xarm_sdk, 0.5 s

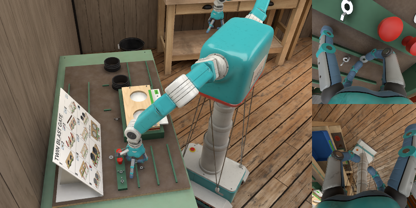R 288 -399 213, 0 0 -100, -99 11 0, 27, tips 0 -20 111, 96 0 108, 0 21 111, -95 0 110. L 166 653 23, 0 0 -100, 92 39 0, 14, tips 0 14 111, 85 0 117, 0 -13 111, -85 0 117. Base. Camera -357 1322 1135, 40 -63 -67, -84 -55 2
right.set_servo_cartesian([287.9, -398.9, 213.4, 179.9, 0.2, -96.5])
right.set_gripper_position(183)
right.move_thumb(0.0, -20.0, 111.3)
right.move_index(95.8, 0.0, 108.4)
right.move_middle(0.0, 20.5, 111.3)
right.move_ring(-95.0, 0.0, 109.7)
left.set_servo_cartesian([166.3, 653.0, 23.0, -179.8, -0.2, 113.0])
left.set_gripper_position(91)
left.move_thumb(0.0, 13.6, 111.2)
left.move_index(84.8, 0.0, 117.1)
left.move_middle(0.0, -13.3, 111.1)
left.move_ring(-84.9, 0.0, 117.1)
base.move(0.0, 0.0, 0.0)

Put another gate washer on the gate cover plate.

right.set_servo_cartesian([287.7, -398.9, 213.5, 179.8, 0.1, -96.5])
right.set_gripper_position(184)
right.move_thumb(0.0, -20.7, 111.2)
right.move_index(95.7, 0.0, 108.5)
right.move_middle(0.0, 20.5, 111.1)
right.move_ring(-96.7, 0.0, 108.0)
left.set_servo_cartesian([189.7, 626.8, 86.5, -179.8, -0.2, 109.4])
left.set_gripper_position(0)
left.move_thumb(0.0, 9.8, 109.0)
left.move_index(79.5, 0.0, 120.1)
left.move_middle(0.0, -8.2, 107.6)
left.move_ring(-79.5, 0.0, 120.1)
